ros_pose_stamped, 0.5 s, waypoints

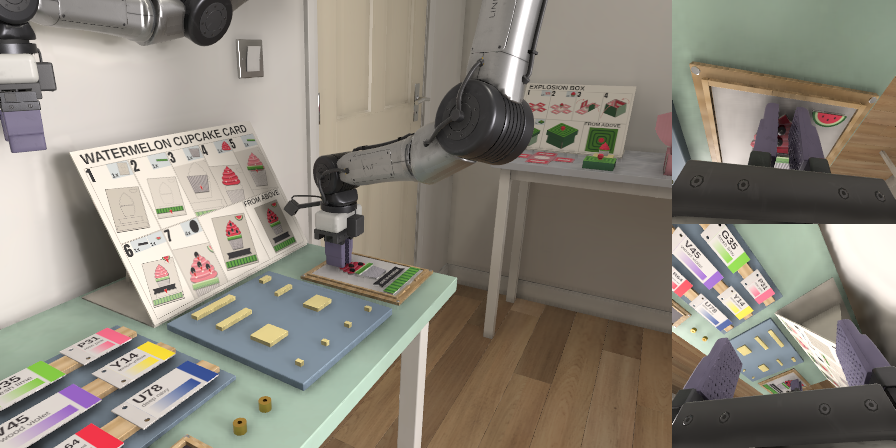R 659 -70 307, 0 0 -100, 0 -100 0, 94. L 171 -36 24, 0 0 -100, -92 -39 0, 14. Base. Camera 706 719 417, -54 -77 -33, -82 57 0
right_pose: {position: {x: 0.6593, y: -0.0702, z: 0.3074}, orientation: {x: 1.000, y: 0.000, z: 0.000, w: 0.000}}
right_gripper: {position: 0.0940}
left_pose: {position: {x: 0.1709, y: -0.0365, z: 0.0235}, orientation: {x: 0.834, y: -0.552, z: 0.000, w: 0.001}}
left_gripper: {position: 0.0143}
base: {forward: 0.0000, left: 0.0000, turn_left: 0.000}

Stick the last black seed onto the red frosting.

right_pose: {position: {x: 0.6593, y: -0.0702, z: 0.3075}, orientation: {x: 1.000, y: 0.000, z: 0.000, w: 0.000}}
left_pose: {position: {x: 0.1706, y: -0.0363, z: 0.0336}, orientation: {x: 0.834, y: -0.552, z: 0.000, w: 0.000}}
left_gripper: {position: 0.0003}
base: {forward: -0.0001, left: -0.0002, turn_left: 0.000}
